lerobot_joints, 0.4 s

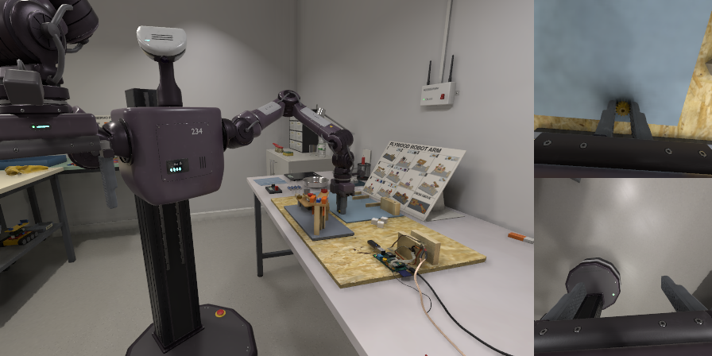R joints -12 139 27 106 -80 48 128, 425 -323 298, 0 0 -100, 0 -100 0, 110. L joints 13 113 -42 105 -57 15 -21, 312 550 31, 0 0 -100, 87 -49 0, 20. Torso joints 591. Base. Camera 847 -339 410, -72 66 -23, 68 73 -3
{"right_j1.pos": -12.2, "right_j2.pos": 139.2, "right_j3.pos": 26.7, "right_j4.pos": 106.2, "right_j5.pos": -80.4, "right_j6.pos": 47.6, "right_j7.pos": 127.9, "right_grip.pos": 100, "left_j1.pos": 12.7, "left_j2.pos": 113.4, "left_j3.pos": -42.4, "left_j4.pos": 105.3, "left_j5.pos": -56.5, "left_j6.pos": 14.5, "left_j7.pos": -21.1, "left_grip.pos": 18, "t1.pos": 591.1, "forward.pos": 0.0, "left.pos": 0.0, "turn_left.pos": 0.0}

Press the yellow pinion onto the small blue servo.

{"right_j1.pos": -12.1, "right_j2.pos": 139.1, "right_j3.pos": 26.6, "right_j4.pos": 106.2, "right_j5.pos": -80.4, "right_j6.pos": 47.5, "right_j7.pos": 127.9, "right_grip.pos": 100, "left_j1.pos": 14.9, "left_j2.pos": 117.6, "left_j3.pos": -39.5, "left_j4.pos": 109.1, "left_j5.pos": -60.0, "left_j6.pos": 17.9, "left_j7.pos": -21.1, "left_grip.pos": 0, "t1.pos": 591.1, "forward.pos": 0.0, "left.pos": -0.1, "turn_left.pos": 0.0}
